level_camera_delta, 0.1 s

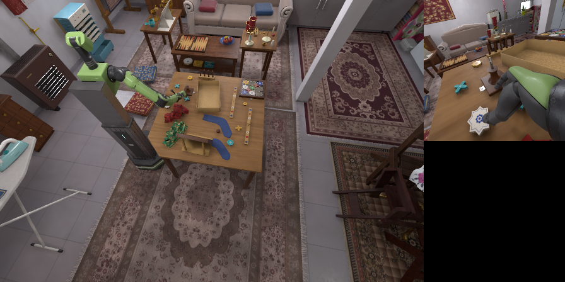R -386 1409 1377, -43 73 53, 80 4 60, 45, tips 15 5 125, 15 88 125, 7 43 74, -10 40 66. Base. Camera 1482, -2 87 49, 100 3 0

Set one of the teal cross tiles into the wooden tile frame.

R543506474499499499501t500500500i500500500m500500500r500500499
